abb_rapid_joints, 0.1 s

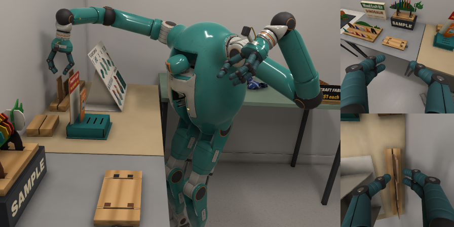R joints 99 63 -82 74 -86 86 -112, 585 -312 179, 12 -10 -99, 81 -57 16, 25, tips 0 -23 146, 12 20 147, -12 19 147. L joints 1 69 60 124 -91 94 -87, 357 466 319, 75 -15 -64, -27 -96 -8, 53, tips 0 36 145, 12 -34 147, -12 -34 146. Torso joints 479. Base. Camera 1036 1022 528, -60 -71 -37, -78 62 7
T_ROB_R: MoveAbsJ [99.3,62.7,-81.8,74.2,-86.1,86.3,-112.4], vmax, fine, tool0;
T_ROB_R: g_MoveTo 24.8;
T_ROB_R: Set_thumb [0.0,-22.6,145.8];
T_ROB_R: Set_index [11.5,19.5,146.8];
T_ROB_R: Set_middle [-11.5,19.1,146.8];
T_ROB_L: MoveAbsJ [0.8,68.6,59.6,124.2,-91.1,93.9,-87.5], vmax, fine, tool0;
T_ROB_L: g_MoveTo 52.5;
T_ROB_L: Set_thumb [0.0,35.6,145.5];
T_ROB_L: Set_index [11.5,-33.8,146.7];
T_ROB_L: Set_middle [-11.5,-34.1,146.4];
Set_torso [478.9];
Set_base [0.0,0.0,0.0];

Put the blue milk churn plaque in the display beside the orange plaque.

T_ROB_R: MoveAbsJ [98.0,58.2,-81.0,61.4,-81.3,89.6,-121.2], vmax, fine, tool0;
T_ROB_R: Set_thumb [0.0,-22.8,145.9];
T_ROB_R: Set_index [11.5,19.9,147.0];
T_ROB_R: Set_middle [-11.5,19.1,146.4];
T_ROB_L: g_MoveTo 52.8;
T_ROB_L: Set_thumb [0.0,36.0,145.4];
T_ROB_L: Set_index [11.5,-34.2,146.7];
T_ROB_L: Set_middle [-11.5,-34.4,146.4];
Set_base [0.0,0.1,0.0];
